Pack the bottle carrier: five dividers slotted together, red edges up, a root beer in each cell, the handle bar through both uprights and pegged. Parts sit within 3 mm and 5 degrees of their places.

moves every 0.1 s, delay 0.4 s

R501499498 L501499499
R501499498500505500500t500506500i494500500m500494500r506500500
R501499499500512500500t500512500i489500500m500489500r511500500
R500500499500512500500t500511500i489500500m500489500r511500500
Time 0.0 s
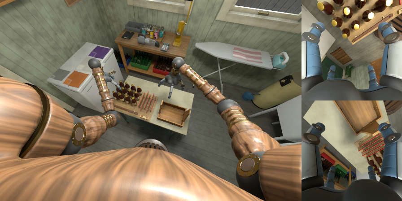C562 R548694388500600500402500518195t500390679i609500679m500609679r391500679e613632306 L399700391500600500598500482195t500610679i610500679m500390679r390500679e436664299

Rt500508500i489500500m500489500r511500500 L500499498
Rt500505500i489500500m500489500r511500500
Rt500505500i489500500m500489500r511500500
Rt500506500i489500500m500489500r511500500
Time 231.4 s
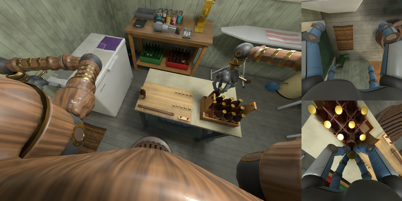C562 R633658358508597477403514522020t500482678i519501678m500521679r480500679e664549284 L316660343500600499589500546195t500610679i610500679m500390679r390500679e418599357

hold
R498505498
R497512498
R498517498
R499518499
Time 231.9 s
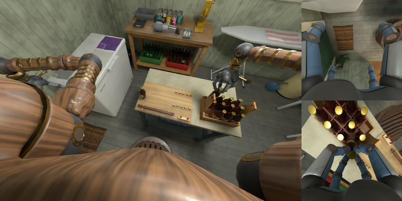C562 R633658358508597477403514522020t500482678i519501678m500521679r480500679e664549284 L316660343500600499589500546195t500610679i610500679m500390679r390500679e418599357

R500519499e497513507
R500519499e497514507
R500519499e497515507
R500518499e497512507
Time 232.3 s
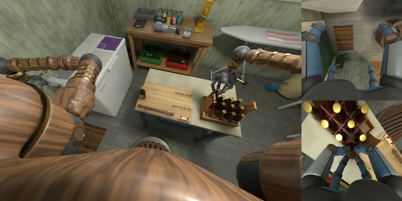C562 R632664358508597477403513522020t500482678i519501678m500521679r480500679e663555286 L316660343500600499589500546195t500610679i610500679m500390679r390500679e418599357

R500517498t499524485i466501476m496463475r537499474
R500512499
R499506499
hold
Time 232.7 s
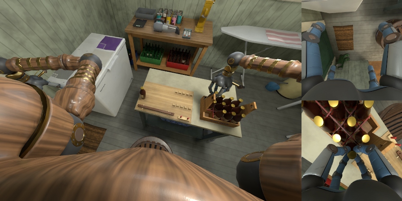C562 R632674358508597476403513522020t500482678i519501678m500521679r480500679e663560287 L316660343500600499589500546195t500610679i610500679m500390679r390500679e418599357

hold
hold
R500502499t499519489i474500483m497471482r529500482
Rt500507497i490500495m499490495r511500495
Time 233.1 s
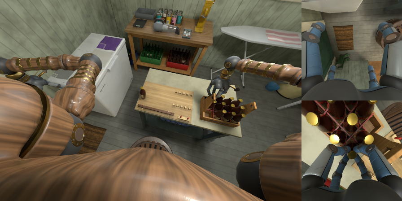C562 R632678358508597477403514522020t500482678i519501678m500521679r480500679e662563288 L316660343500600499589500546195t500610679i610500679m500390679r390500679e418599358

Rt500499500i501500500m500501500r499500500
Rt500499500r499500500
Rt500499499i501500499m500502499r498500499
Rt500499499i501500499m499502500r498500500
Rt500495499i505500500m499506500r494500500
R500499498t500490499i510500500m500508500r491500500
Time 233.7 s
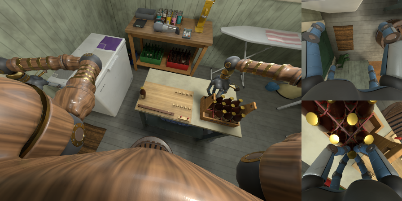C562 R632678358508597477404514522023t500479679i521500679m500522679r478500679e663563288 L316660343500600499589500546195t500610679i610500679m500390679r390500679e418599358

Rt500490500r493500500
Rt500495500i504500500
Rt500500501i502500501r499500500
hold
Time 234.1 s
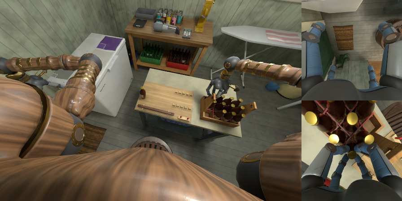C562 R632679358508597477403514522031t500475678i525500678m499526679r474500679e662563288 L316660343500600499589500546195t500610679i610500679m500390679r390500679e418599357

hold
R500499499i501500501
R500497499
R499488501
R498476504
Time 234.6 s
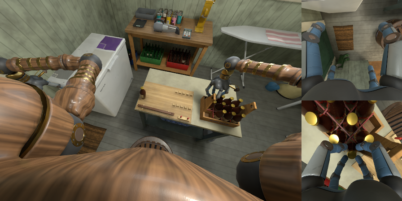C562 R632679358508597477403514522042t500469679i531500678m500531678r469500679e662563288 L316660343500600499589500546195t500610679i610500679m500390679r390500679e418599357

R498462505501502499500i499500500e499477501
R498452503501504498500e499468499
R494448502502506497500e498468499
R488452501502507497500e496470501
